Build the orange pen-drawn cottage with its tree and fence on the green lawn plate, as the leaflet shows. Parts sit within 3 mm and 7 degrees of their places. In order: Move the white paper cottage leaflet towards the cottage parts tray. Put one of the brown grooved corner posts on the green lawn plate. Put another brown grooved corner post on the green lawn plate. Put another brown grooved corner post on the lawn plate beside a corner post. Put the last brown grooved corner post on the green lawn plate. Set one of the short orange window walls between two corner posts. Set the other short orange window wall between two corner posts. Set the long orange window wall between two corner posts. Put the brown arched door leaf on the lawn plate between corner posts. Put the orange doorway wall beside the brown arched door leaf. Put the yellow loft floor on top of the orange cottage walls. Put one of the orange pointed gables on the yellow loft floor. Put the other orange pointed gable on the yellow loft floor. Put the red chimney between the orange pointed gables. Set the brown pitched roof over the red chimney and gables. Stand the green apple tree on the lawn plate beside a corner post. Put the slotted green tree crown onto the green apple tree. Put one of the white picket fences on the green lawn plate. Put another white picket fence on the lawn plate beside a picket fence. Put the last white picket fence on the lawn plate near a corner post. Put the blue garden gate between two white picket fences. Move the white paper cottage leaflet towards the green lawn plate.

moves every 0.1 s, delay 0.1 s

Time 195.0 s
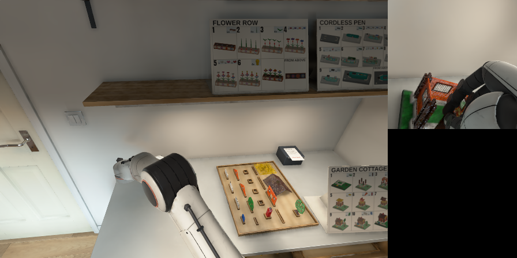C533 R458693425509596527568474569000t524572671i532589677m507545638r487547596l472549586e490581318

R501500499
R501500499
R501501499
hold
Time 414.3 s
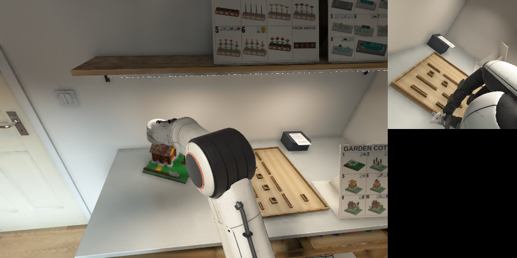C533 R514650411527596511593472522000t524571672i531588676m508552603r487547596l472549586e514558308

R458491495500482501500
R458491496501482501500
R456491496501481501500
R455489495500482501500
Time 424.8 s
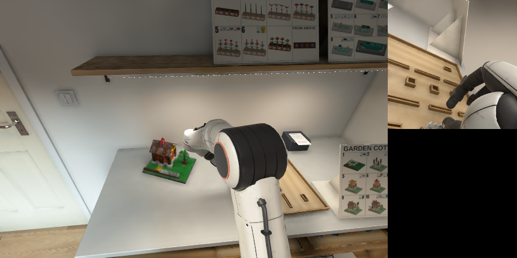C533 R553663389528596498593473474000t523566673i530608678m508551602r487547596l472549586e526555310

R501507500
R501513499
R501516499
R501515499
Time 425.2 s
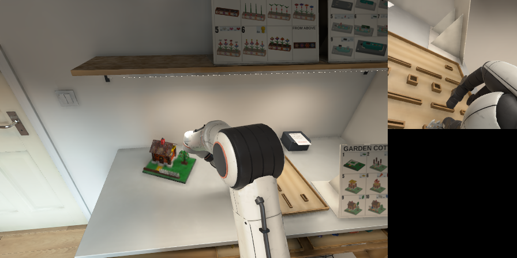C533 R553666390528596498593472474000t523566673i530608678m508551602r487547596l472549586e526556311

R500510499500500500500
hold
hold
hold
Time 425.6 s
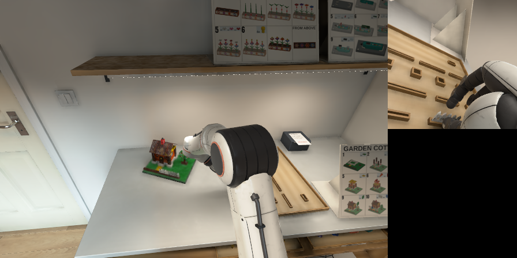C533 R553671389528596498592472474000t523566673i530608678m508551602r487547596l472549586e525558314

hold
Rt501506497i500491500
Ri502493501
Rt501505498i502487498
Ri501486497
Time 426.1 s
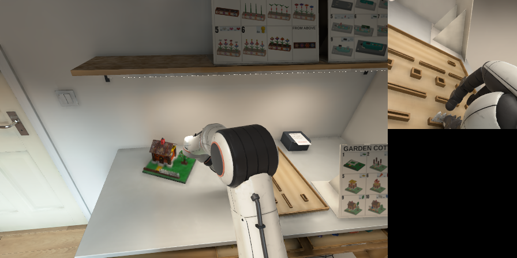C533 R553671389528596498593472474000t524570671i530601678m508551602r487547596l472549586e525558313

Ri499486497
Ri499489498
Rt501503499i499489497
R501500499t501506497i499488496
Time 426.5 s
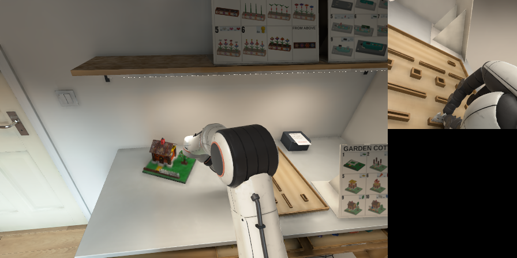C533 R553671389528596498593472474000t524570671i531588676m508551602r487547596l472549586e525558313

Rt502509496
Rt503511495
Rt503512495i499490497
Rt503513495
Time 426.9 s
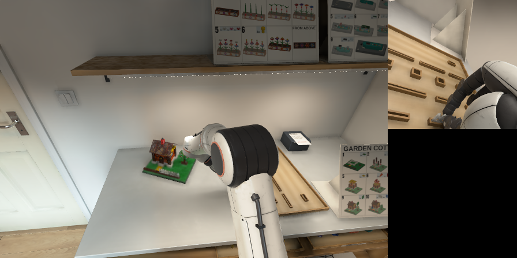C533 R553671389528596498593472474000t524570671i531587676m508551602r487547596l472549586e525558314

hold
R500496499
R500491499
R498485500
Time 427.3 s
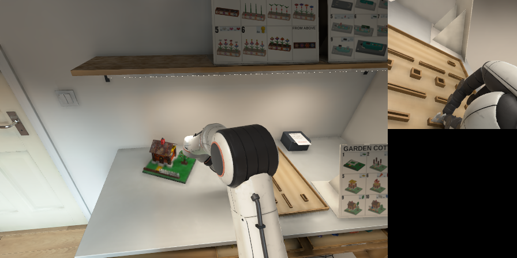C533 R553670389528596498593472474000t524571671i531588676m508551602r487547596l472549586e525558313

R494481501500498500500
R483482503500496500500
R472485505500494500500
R463488507500491500500
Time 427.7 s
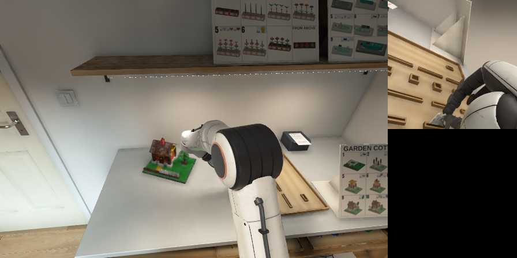C533 R548662391528596499594473478000t524571671i531588676m508551602r487547596l472549586e523556310

R456489508500489500500
R453489509500487500500
R453490509500486500500
R453490509500485501500
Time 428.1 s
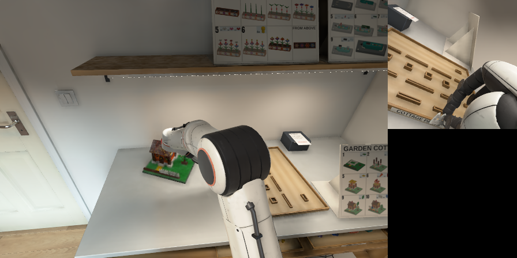C533 R531658394529596503596472492000t524571671i531588676m508551602r487547596l472549586e518556308

R453490509501485501500
R452489509501484501500
R452489509500483501500
R454489509500483501500
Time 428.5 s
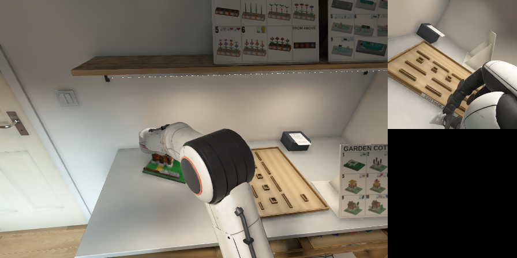C533 R510654399527596509595471514000t524571671i531588676m508551602r487547596l472549586e512557305

R454489509501483501500
R454489509501483501500
R453489510500483501500
R453489510500483501500
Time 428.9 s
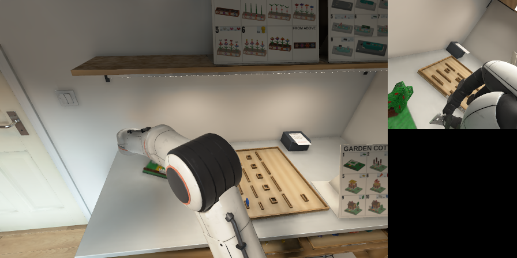C533 R486649404524596516587471541000t524571671i531588676m508551602r487547596l472549586e505558303

R454489510501484501500
R453488510501484501500
R454489510501485501500
R457489509501487502500
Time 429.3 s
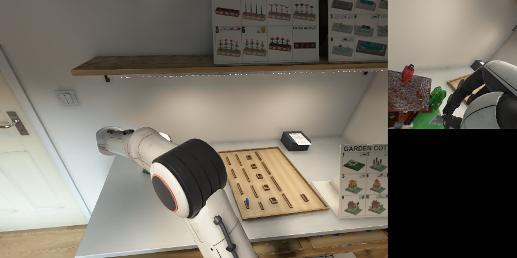C533 R465645409520596521575471560000t524571671i531588676m508551602r487547596l472549586e499561302

R459490509501489502500
R467491507501492501500
R475494506500494501500
R484495504500496501500
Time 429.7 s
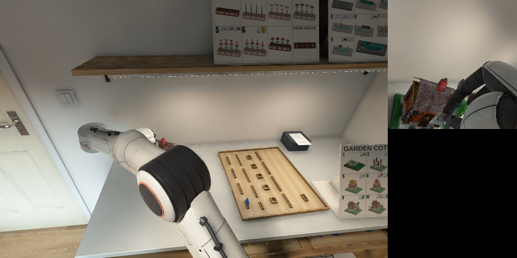C533 R448641413517596524565471570000t524571671i531588676m508551602r487547596l472549586e494566304

R491497502501497501500
R496498501
hold
hold
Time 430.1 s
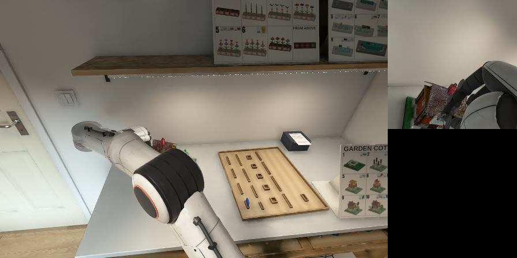C533 R443640414515596525563471572000t524571671i531588676m508551602r487547596l472549586e492566304

R502499499500500501500
hold
hold
R500503499499500499500
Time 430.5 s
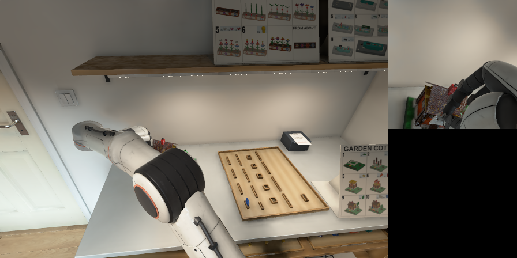C533 R443640414514596525563472572000t524571671i531588676m508551602r487547596l472549586e493566304

R499507498498501498500
R498513498497503495500
R498518499496503493500
R498529499496503494500
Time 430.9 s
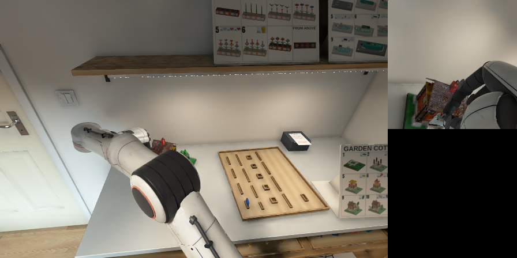C533 R443645414520596521564471572000t524571671i531588676m508551602r487547596l472549586e488572307

R499536499497502495500
R500536499498501497500
R501528500
R501518499
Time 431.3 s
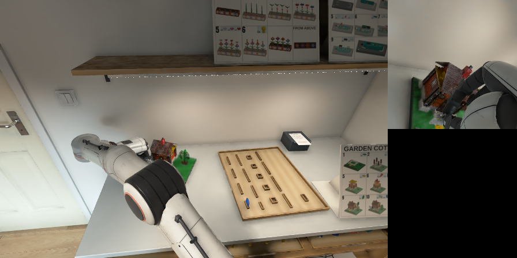C533 R442660413527595516564470571000t524571671i531588676m508551602r487547596l472549586e483581311

R501510499
R501504499
hold
hold
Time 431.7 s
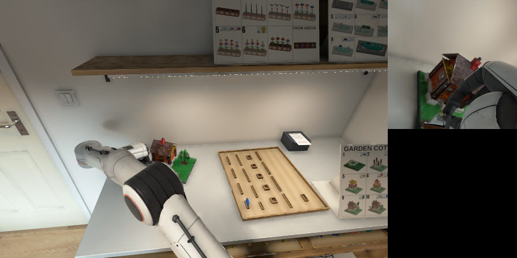C533 R442664413526595516564470571000t524571671i531588676m508551602r487547596l472549586e483582311

hold
R501499500
R501500501500500501500
R501501501
R501501501
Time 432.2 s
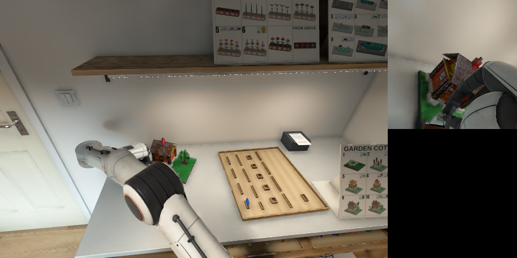C533 R442665414526595516564471571000t524571671i531588676m508551602r487547596l472549586e483582311

hold
R501500500
R501500500
R501500500
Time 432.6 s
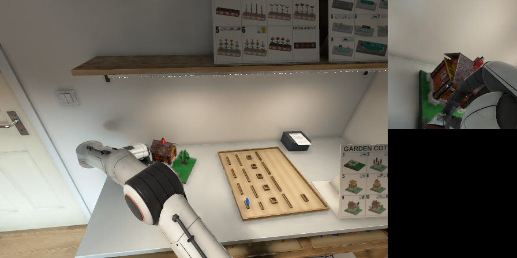C533 R442666414526595516564471571000t524571671i531588676m508551602r487547596l472549586e483582312

R501500500
R502500500
R501500500500500501500
hold
